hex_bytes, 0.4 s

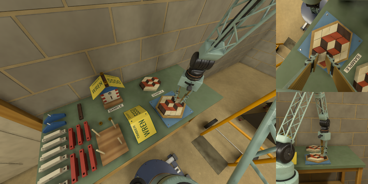R 328 600 425, 0 100 0, -86 0 52, 33. Base. Camera 671, 0 77 64, 100 0 0

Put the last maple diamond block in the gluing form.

7FC802862800800800DB2800800800
